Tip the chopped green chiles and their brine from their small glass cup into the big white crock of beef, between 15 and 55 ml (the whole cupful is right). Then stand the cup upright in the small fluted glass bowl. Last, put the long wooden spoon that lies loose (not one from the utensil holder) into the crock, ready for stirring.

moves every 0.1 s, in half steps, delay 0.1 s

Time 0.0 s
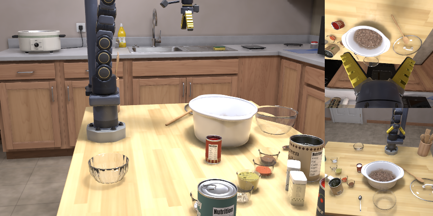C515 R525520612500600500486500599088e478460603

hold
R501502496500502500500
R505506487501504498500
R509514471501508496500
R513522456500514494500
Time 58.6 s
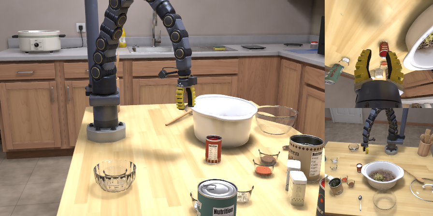C515 R523578549507600494564501577036e495488567

R543494577501464498500
R539494577501464498500
R534496579500464500500
R531496582502464501500
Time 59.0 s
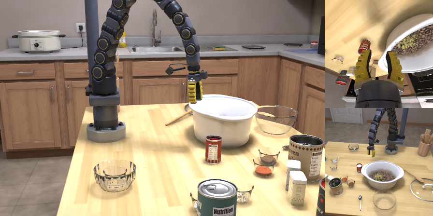C515 R531577564509600496544500590036e499487575

R524498584502464501500
R518498586500464500500
R513498589500464500500
R509500589500464500500
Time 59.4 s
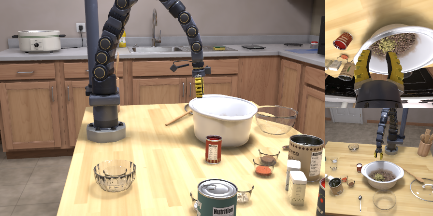C515 R536577586509600498514500599036e502487589

R506500590500464500500
R504500591500464500500
R504500591502464501500
R504502591502464501500
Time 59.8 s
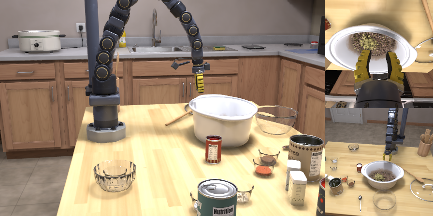C515 R537577606509600501486500599036e503487602

R500504594500464500500
R495506597500464500500
R490510599500464500500
R485512601503466499500
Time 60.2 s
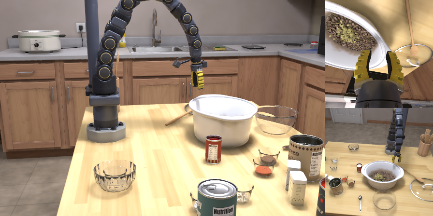C515 R536578627508600503459501591036e504489616

R480516602503466499500
R479518599500466500500
R477522600500466500500
R475526598500468500500
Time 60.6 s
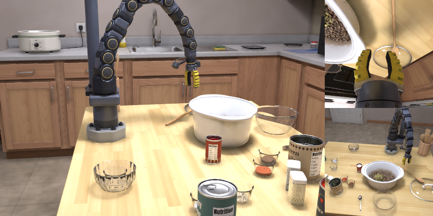C515 R532582647507600505439500580036e503491627

R478542586500470500500
R482564568502472501500
R489578541502478501500
R497576518500486500500
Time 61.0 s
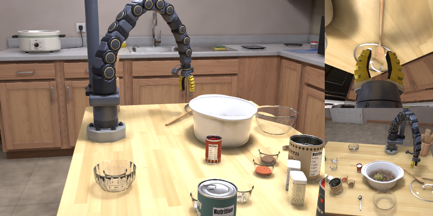C515 R528593664506600507423500564036e504500642

R500558506500492500500
R499534502501494498500
R500516500
hold
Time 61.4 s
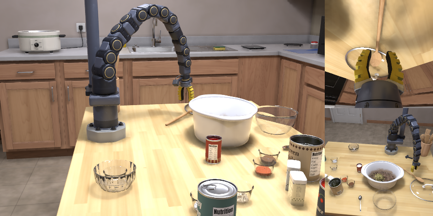C515 R527604666506600507419500559036e507510647

R501500498
hold
hold
hold
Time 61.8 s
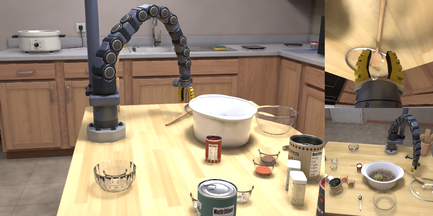C515 R527604665506600507419500559036e507510647

hold
hold
hold
hold
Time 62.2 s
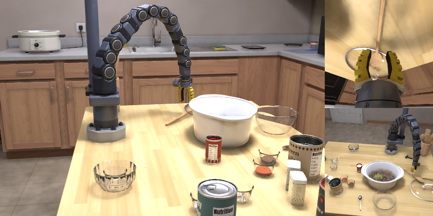C515 R527604665506600507419500559036e507510647

hold
hold
hold
hold
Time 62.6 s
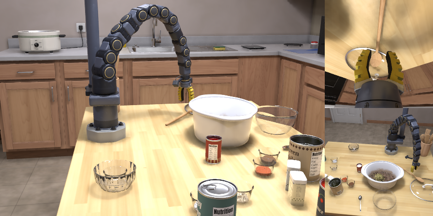C515 R527604665506600507419500559036e507510647

hold
hold
hold
hold
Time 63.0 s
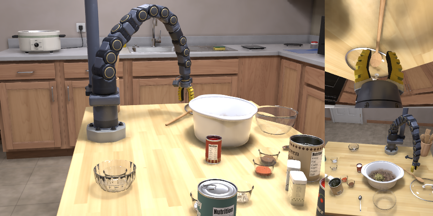C515 R527604665506600507419500559036e507510647

hold
hold
hold
hold
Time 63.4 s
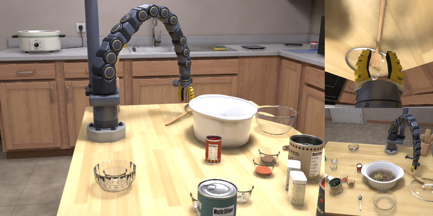C515 R527604665506600507419500559036e507510647

hold
hold
hold
hold
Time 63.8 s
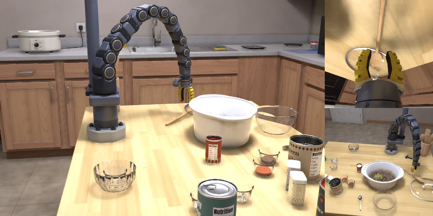C515 R527604665506600507419500559036e507510647

hold
hold
hold
hold
